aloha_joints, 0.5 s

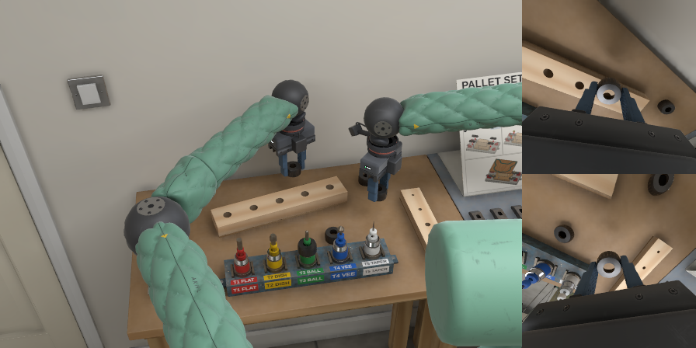R joints 105 47 -111 107 -84 77 -154, 765 -222 115, 1 0 -100, 53 -85 1, 41. L joints 87 11 -89 64 -93 89 -115, 948 -74 98, 0 0 -100, 20 -98 0, 41. Torso joints 616. Base. Camera -167 324 1041, 75 -21 -63, -32 -95 -7
[1.526, 0.190, -1.548, 1.124, -1.626, 1.555, -2.006, 0.37, 1.827, 0.815, -1.930, 1.864, -1.471, 1.351, -2.689, 0.37, 0.616, 0.000, 0.000, 0.000]

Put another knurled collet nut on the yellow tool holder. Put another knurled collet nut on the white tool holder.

[1.563, 0.331, -1.536, 1.393, -1.593, 1.589, -1.501, 0.28, 1.893, 0.812, -1.884, 2.065, -1.423, 1.400, -2.720, 0.28, 0.615, 0.000, 0.000, -0.001]
